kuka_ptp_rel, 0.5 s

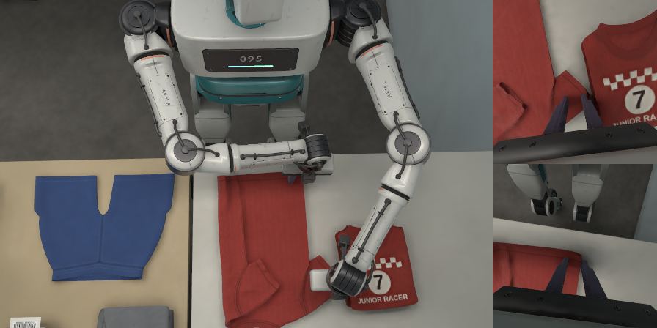R joints 80 -14 -100 83 82 -85 97, 319 134 21, 0 -6 -100, -1 100 -6, 33. L joints 90 19 -114 52 106 -72 31, 606 197 28, 0 0 -100, -1 100 0, 33. Torso joints 337. Base. Camera 649 -10 1246, -29 0 -96, 1 100 -1

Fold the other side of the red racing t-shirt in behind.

R: PTP_REL {A1 -0.97, A2 -0.05, A3 -0.89, A4 -0.66, A5 -0.75, A6 0.81, A7 -0.34}
R: GRIP(27.2)
L: PTP_REL {A1 -1.22, A2 -0.99, A3 -1.53, A4 -1.55, A5 0.96, A6 1.71, A7 -0.71}
L: GRIP(24.5)
